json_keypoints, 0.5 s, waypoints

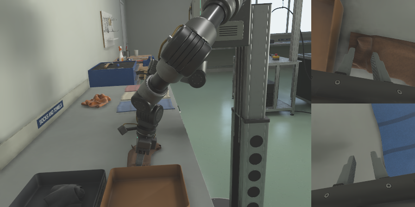R 418 -347 925, 42 1 -91, 3 -100 1, 32. L 416 360 851, 26 -2 -97, 2 -100 3, 35. Base. Camera 338 1214 1321, 0 -96 -27, -100 1 -5
{"right": {"points": [368.1, -347.3, 1033.6, 417.5, -320.4, 924.4, 418.8, -372.8, 924.7]}, "left": {"points": [384.7, 362.2, 967.0, 416.5, 332.3, 851.9, 415.2, 387.1, 850.4]}, "base": [0.0, 0.0, 0.000]}

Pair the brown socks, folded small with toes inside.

{"right": {"points": [368.0, -347.3, 1033.7, 417.4, -320.4, 924.5, 418.7, -372.8, 924.7]}, "left": {"points": [383.7, 365.7, 955.2, 415.3, 334.5, 840.4, 414.5, 389.3, 838.4]}}
